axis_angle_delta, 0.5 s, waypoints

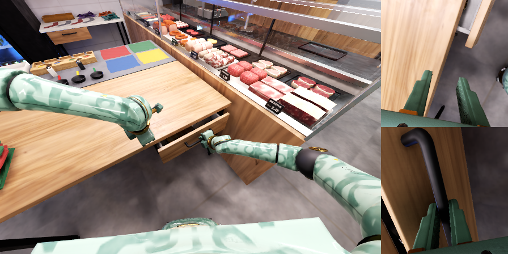R 548 -99 720, 61 34 -71, -62 -35 -70, 14. L 447 160 928, 31 18 -94, -78 -52 -35, 34. Base. Head -4 52. Camera 146 -6 1351, 62 -4 -78, -7 -100 0

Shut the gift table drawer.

right position: 3.0 1.7 0.0; rotation: -0.04 -0.62 -0.79 0.8; gripper: 0.0
left position: 0.1 0.0 -0.1; rotation: -0.57 0.82 -0.07 0.1
base: 0.0 0.0 0.0
head: 0.2 -0.2
